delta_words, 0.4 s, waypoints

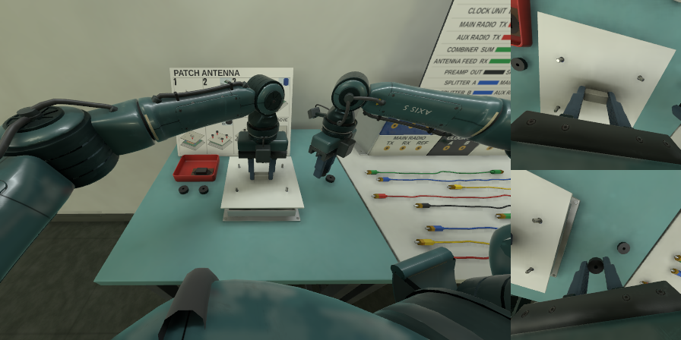R 185 317 350, 0 100 0, 80 0 60, 27. L 16 319 336, 0 100 0, 100 0 0, 39. Base. Head -16 42. Camera 1194, 0 67 74, 100 0 0

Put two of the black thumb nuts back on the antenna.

R right 0 close 7 L down 1 open 17 B500500500 E501500
